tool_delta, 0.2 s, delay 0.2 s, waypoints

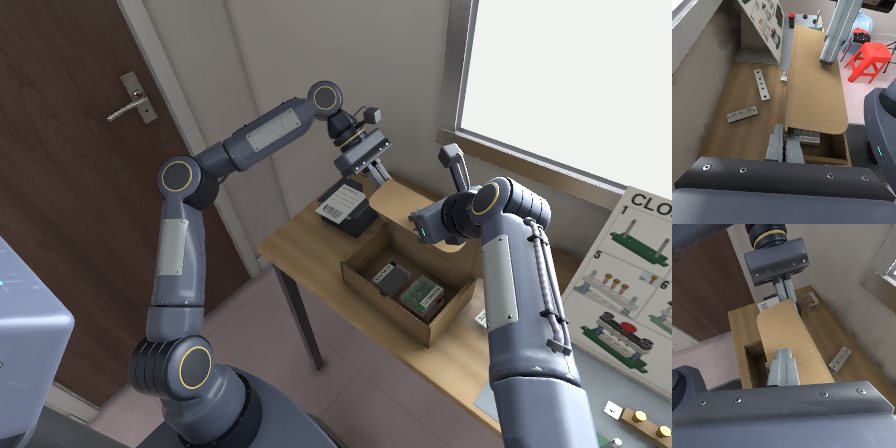R 90 509 469, -36 67 65, 88 0 48, 0. L 49 554 584, 53 70 -48, -69 2 -73, 3. Base. Camera 745, -8 74 67, 99 11 0

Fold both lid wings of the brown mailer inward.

R475508524501499499501 L499499499500500498497 B500500500
